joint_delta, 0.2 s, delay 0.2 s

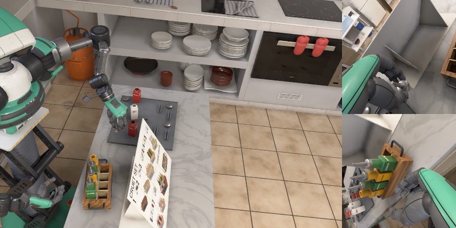R joints -51 66 23 126 120 -37 52, 323 -194 139, -2 100 -7, 68 -4 -74, 30, tips 15 24 125, 21 70 125, 4 69 125, -12 70 122, -28 72 109. L joints 102 62 -102 131 59 -66 63, 426 135 212, -1 1 -100, -97 23 1, 17, tips 15 -28 124, 24 -62 126, 5 -59 125, -10 -43 56, -22 -42 51. Torso joints 350. Base. Camera 917 -818 1232, -19 73 -66, 94 32 9

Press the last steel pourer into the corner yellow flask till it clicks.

R499500502501500499501501t500500500m500500500r500500500l500499500 L528290535486519371707485t501476491i498514495m500509495r499500500l500500500 B500500500
